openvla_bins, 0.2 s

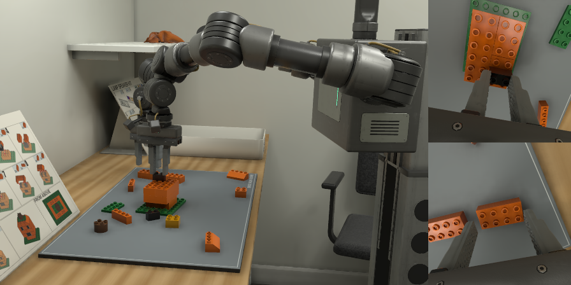R -207 64 1661, -3 98 20, -91 -11 40, 61. L -147 73 1402, -3 98 20, -97 -8 24, 24. Base. Camera 1242, 2 -98 -20

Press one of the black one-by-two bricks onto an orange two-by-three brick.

128 128 128 128 128 128 142 128 120 126 128 128 128 0 128 128 128
